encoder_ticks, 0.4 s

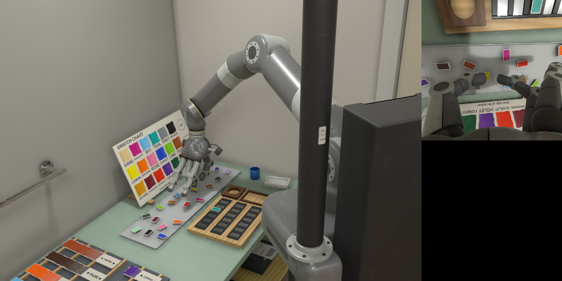R joints -6 59 18 76 -30 59 -119, 672 210 60, -7 7 -100, -61 79 10, 20, tips 0 -23 158, 30 118 163, 0 20 160, -30 122 159. Torso joints 772. Base. Camera -659 500 843, 88 -23 -41, -28 -96 -6
1985,2714,2257,2915,1709,2717,699,20,0,-23,158,30,118,163,0,20,160,-30,122,159,772,0,0,2048

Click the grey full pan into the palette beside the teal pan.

1962,2842,2245,2683,1690,2823,649,20,0,-22,157,30,125,157,0,20,160,-30,126,156,772,0,0,2048
